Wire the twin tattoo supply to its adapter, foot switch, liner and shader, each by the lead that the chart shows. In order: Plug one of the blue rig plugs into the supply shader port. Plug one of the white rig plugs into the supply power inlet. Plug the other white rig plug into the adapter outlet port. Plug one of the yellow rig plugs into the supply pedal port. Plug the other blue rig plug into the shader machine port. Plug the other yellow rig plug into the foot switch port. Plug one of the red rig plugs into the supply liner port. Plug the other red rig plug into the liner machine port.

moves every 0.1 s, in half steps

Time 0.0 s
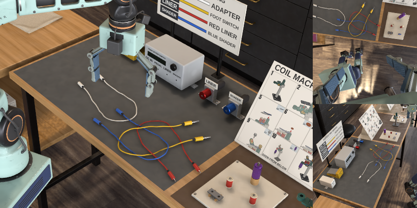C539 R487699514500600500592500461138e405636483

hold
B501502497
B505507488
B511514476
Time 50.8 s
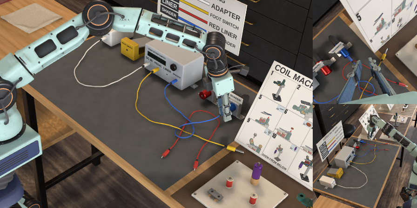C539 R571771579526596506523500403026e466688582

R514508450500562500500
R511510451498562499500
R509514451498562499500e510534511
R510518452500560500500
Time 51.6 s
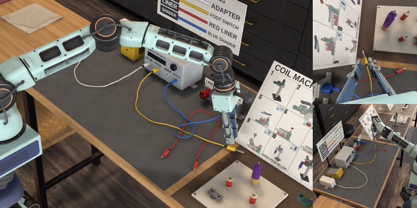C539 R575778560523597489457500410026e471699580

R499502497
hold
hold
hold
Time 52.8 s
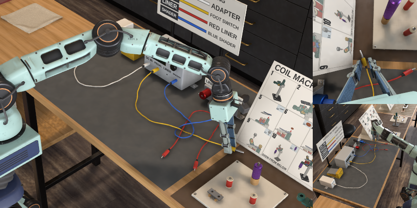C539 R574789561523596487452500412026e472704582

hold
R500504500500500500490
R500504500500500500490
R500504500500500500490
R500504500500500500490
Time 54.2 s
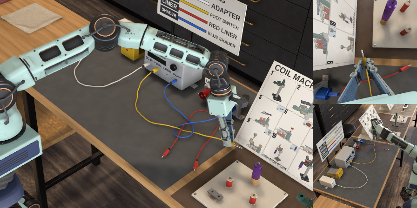C539 R573784562524596487452500412013e470701584

R454426549499492502500e452444544
R438442568499486502500e435442557
R427468582499480502500e428448561
R423488589499476502500e421452557
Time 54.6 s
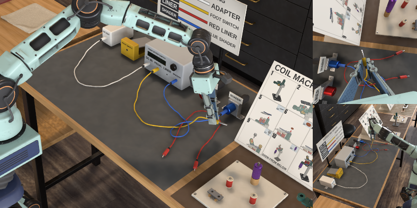C539 R558772578526596490463501407013e457688595

R421498588499472502500e422456548
R418502588499468502500e421458541
R418502588500468500500e424460533
R419502591500468500500
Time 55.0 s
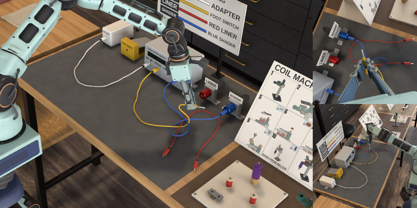C539 R540772597528596496486500401013e439679604

R420502589499468502500
R420502589499468502500
R419502587500468500500e433474513
R418500588500468500500e434478512
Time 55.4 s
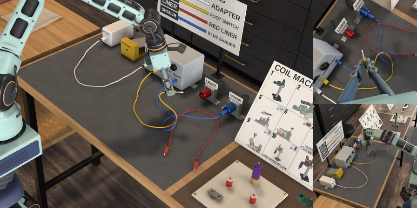C539 R523773616529596503510500401013e424671607

R420500589499468502500e439478508
R421502588501468503500e444480503
R420502589502468501500
R419502587502470501500
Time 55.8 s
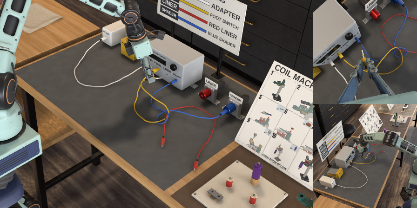C539 R505773635527596510533500406013e411667608

R420500589500468500500
R419502587500468500500e454494502
R420502589502468501500e456498504
R420502589502470501500
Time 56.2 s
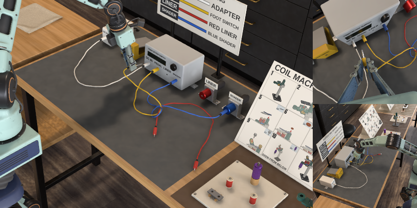C539 R487773654524596516555500416013e401666609

R420502589503472499500
R420502589503476499500
R424504590500480500500
R444518592500486500500e474540531
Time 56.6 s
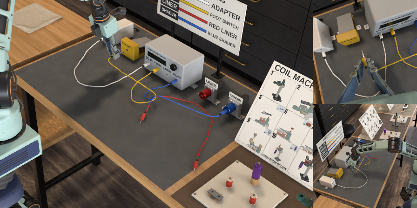C539 R471774673522596520568500427013e393668610

R467532590
R492538570502498501500
R512534545
R514520523
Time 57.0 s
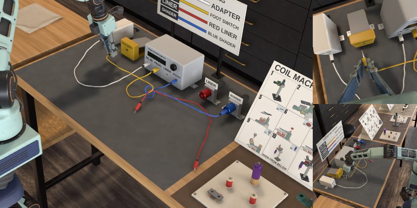C539 R470782686521596520569500428013e394679618

hold
hold
hold
hold
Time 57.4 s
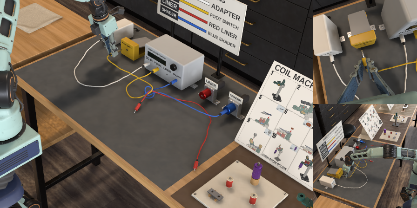C539 R470782687521595521569500428013e395680618

R515500495
R527500491
R525502494
R515500502
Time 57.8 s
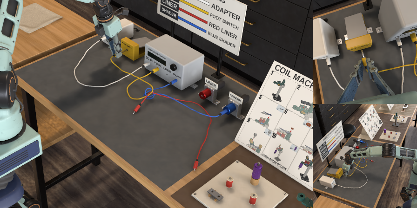C539 R474782686521596521569500428013e398680619

R510500506
R509500508
R508500507
R506500506
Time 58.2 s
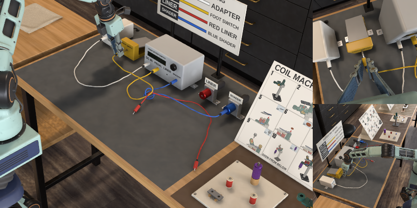C539 R476782687521596521569500428013e399681619

hold
R502500501
hold
hold
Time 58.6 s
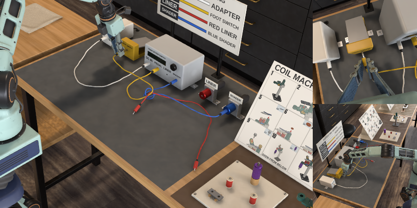C539 R476782688521596521569500428013e400682619

R507500504
R513500510
R515500514
R517500515
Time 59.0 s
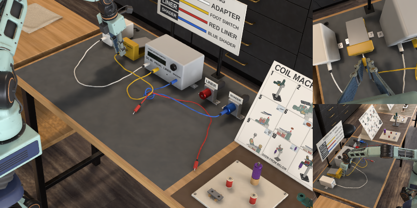C539 R478782689521596520569500428013e402683620

R520500517
R520500517
R524498522
R527498526
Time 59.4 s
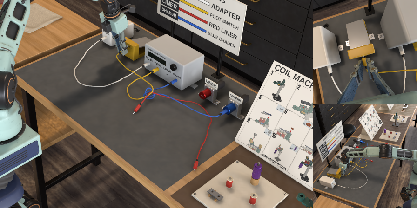C539 R480782691520596519569500428013e405686621

R523498521
hold
R508500507
R502500501
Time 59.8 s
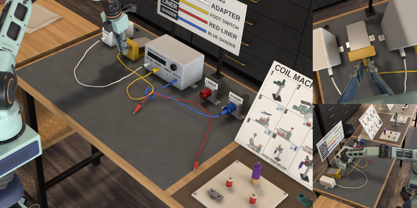C539 R481782692520596520569500428013e406687621

R498500499
R498500496
R498498496
hold
hold
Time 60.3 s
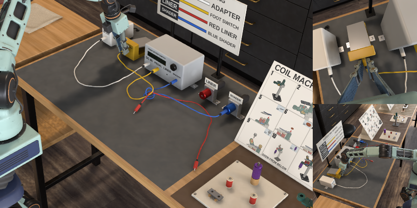C539 R481782692521596521569500428013e404686621

R498498496500500500513
hold
hold
hold
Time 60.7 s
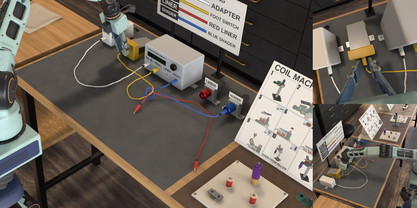C539 R480782691521596521570500428026e404685621

hold
hold
R495484492
R487454476500502500500e472466485
R489440453500516500500e459456480
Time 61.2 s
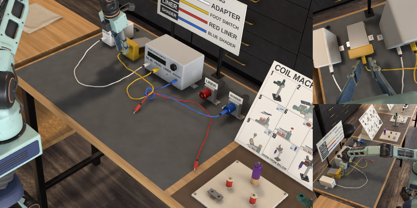C539 R479777689521595521569500428026e402682619

R498450431500538500500
R511472425497556501500
R514488434497566501500
R515500444497570501500
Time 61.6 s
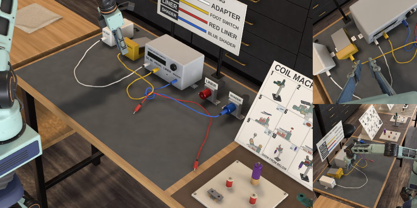C539 R480770675527595512538501408026e393677617

R515504448497570501500
R517502449499568502500
R516502451499568502500e497536520
R517502449499568502500e502540520
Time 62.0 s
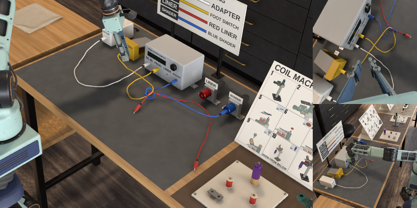C539 R484770663528596497487501401026e391683620

R515502453500568500500e510534515
R514502450500568500500
R514500450499568502500
R516502451499568502500
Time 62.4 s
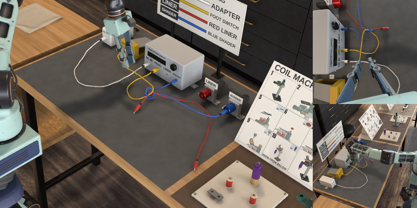C539 R487770653522596484441500420026e395689623

R516502451500568500500
R513502452500568500500
R513500452500568500500e536522506
R514502450500568500500e539522505
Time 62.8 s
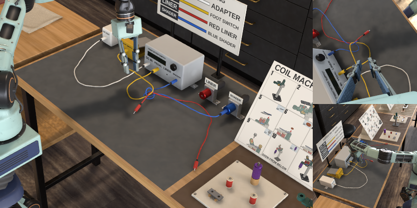C539 R490771642511596475409500459026e402693624

R513502452500568500500e542514500
R514500450502568501500e544510496
R516500451502568501500
R515502453500568500500
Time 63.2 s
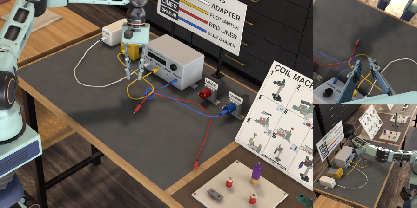C539 R493771632497597474400500510026e411696624

R513504452500568500500
R515508444501566498500
R518516432501562498500e537508492
R518526432500550500500e534516495
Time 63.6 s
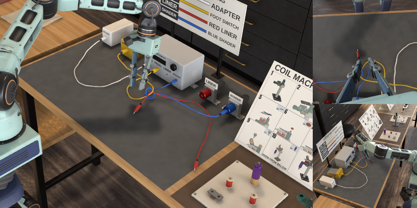C539 R497773619486597479417500556026e420697622

R516534442500528500500
R511530460500510500500
hold
R500504496
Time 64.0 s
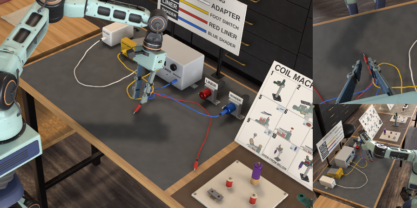C539 R499778610483597481425500566026e424699622

hold
hold
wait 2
R501500503
hold
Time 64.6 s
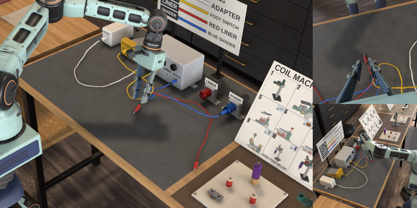C539 R499779611483597481425500566026e424699622

hold
hold
R497510501500484500500
R495520501500468500500
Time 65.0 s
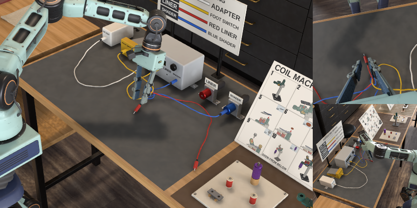C539 R499780611485597480420500560026e423699622

R492524502500460500500
R495524501500460500500
R497528501498468499500e478514510
R497532501498478499500e485518510
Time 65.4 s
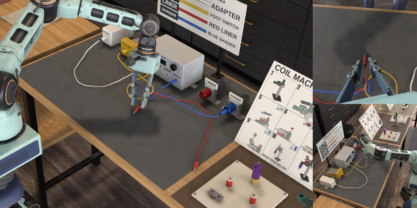C539 R498786611491597476407500537026e419700624

R497528501500488500500e491514506
R500518500501496498474
R500510500
R500504500
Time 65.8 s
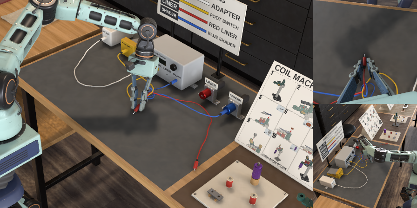C539 R498789611492597476406501534012e417702625

hold
hold
hold
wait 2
R501502498500500500510
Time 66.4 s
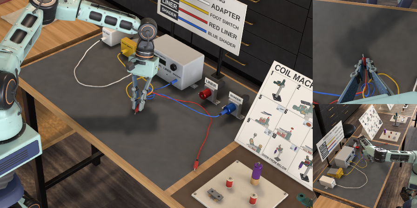C539 R498789611492597476406501534011e417702625

R501500498500500500508
R499500495
R495502492
R495502490
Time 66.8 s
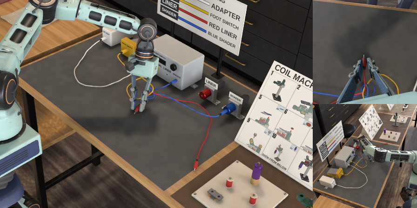C539 R497789610492597476406501534019e417702625

R496502488
hold
hold
R499504497
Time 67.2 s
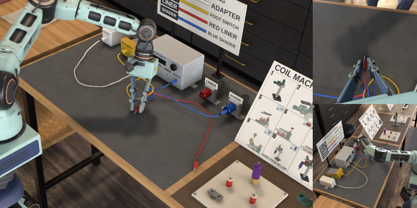C539 R497789609492597476406501534019e417702625

R499504497499500502481
hold
hold
R500502500
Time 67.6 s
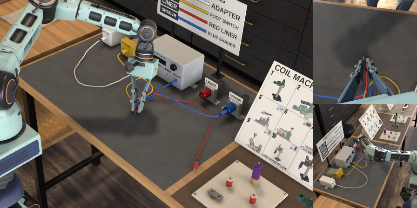C539 R497789609491597476406500534011e417702624

hold
hold
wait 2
R498478492500498500500
R496452484500490500500
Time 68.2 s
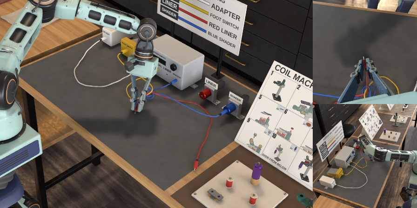C539 R497786608492597476405500533011e417701624

R494438482500470500500
R497438486500448500500e464458494
R502446497500438500500
R505456508499436502500
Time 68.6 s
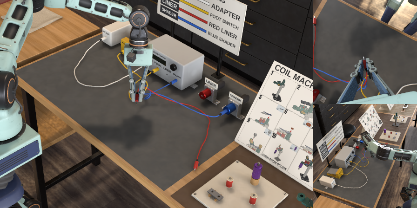C539 R497774606502597475400501495011e410691622

R507466519497436501500
R509474527498434499500
R511482535500434500500e476472490
R511488540500434500500e481474489
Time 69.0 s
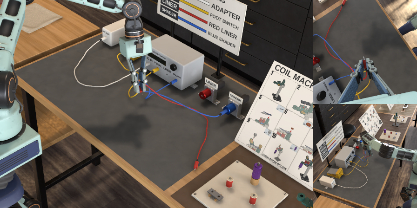C539 R499769612513597478415500448011e404683620

R513494541500434500500e487474487
R513496541500434500500e490470485
R513498541502434501500e497468482
R513500541502434501500e501468479
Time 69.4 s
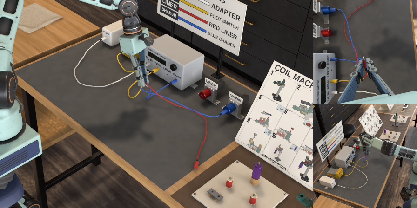C539 R501768621522597487450499413011e402677617

R513500541501434498500e506468478
R513500541501434498500e512466477
R511500540500434500500e517468475
R513500541502434501500e526470473
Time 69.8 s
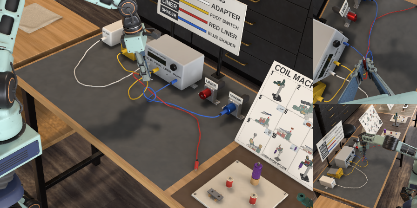C539 R504768630526597499497499400011e404671612

R513504541502434501500
R514506539500434500500
R516512540501434498500
R516518540503436499500
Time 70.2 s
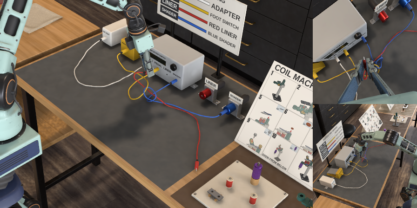C539 R507770638524596511545499411011e413666607

R522530544502440501500
R529542545502448501500e559530503
R528550538502470501500e546540514
R521546527e531536514
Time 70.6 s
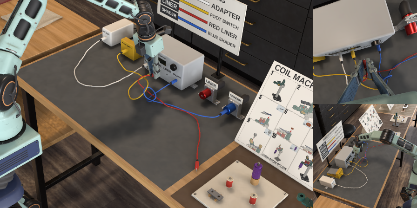C539 R513779647518597518570500428011e424671607

R511526513501500498500e514520508
R502510504
hold
R500500500
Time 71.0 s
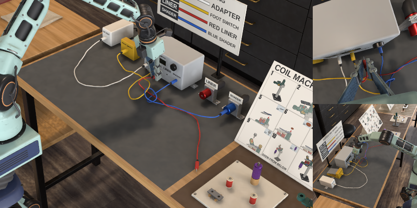C539 R513781648519596518569500428011e426674608

hold
R505500499
R518500494
R525500494
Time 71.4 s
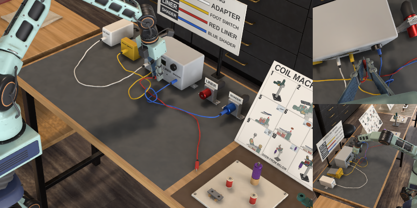C539 R516781647519597518569500428011e427675608

R522500499
R513500506
R508500507
R508500507
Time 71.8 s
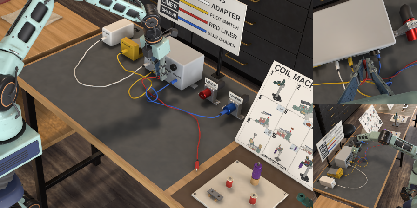C539 R518781648519597518569500428011e430677608

R508500507
R506500506
hold
hold
hold
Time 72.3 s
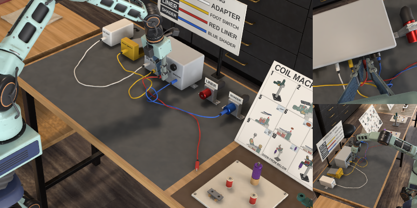C539 R520781649519596518569500428011e431678608

R504500505
R509498508
R511500509
R513498510
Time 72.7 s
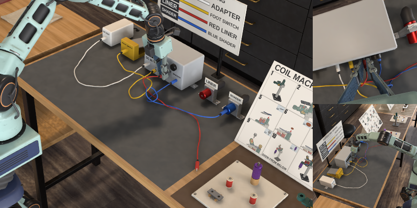C539 R520781650518597517569500428011e432679609

R517498515
R519498519
R519500519
hold
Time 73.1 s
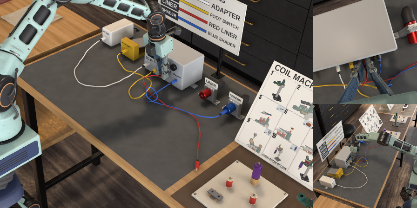C539 R520781650516597516569500428011e433681609

R513502513
R509502508
R504502505
R503502502
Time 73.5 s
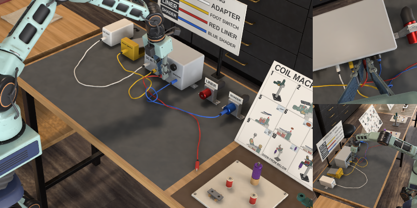C539 R520781650518597517569500428011e432679609

hold
hold
R508500507
R512498512
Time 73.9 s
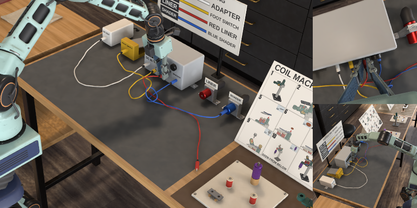C539 R520781650518597517569500428011e432679609

R517498515
R519500519
R521502520
hold
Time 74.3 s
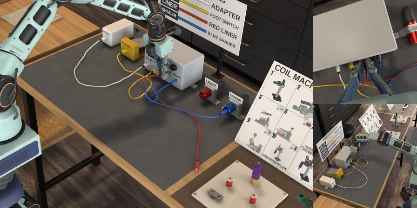C539 R520781650516597516569500428011e433681609

R519504519
hold
R512504512
R509496508
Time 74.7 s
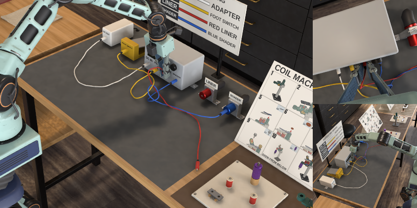C539 R522781651518597517570500428011e434681609

R509494508
hold
R509496508
R508498507
R503500502
